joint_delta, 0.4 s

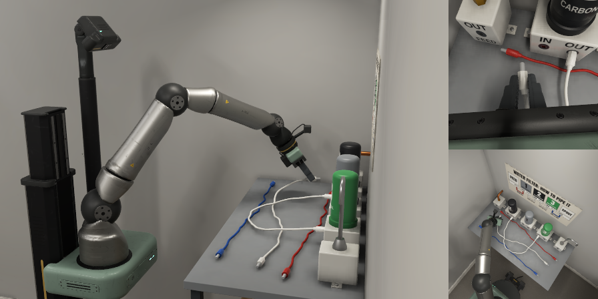R joints -35 31 6 83 -28 35 40, 608 402 81, 57 18 -80, 31 -95 0, 13. Torso joints 330. Base. Camera 779 -1253 593, -27 93 -25, 96 27 0

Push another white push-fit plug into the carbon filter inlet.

R434555407451467552678487
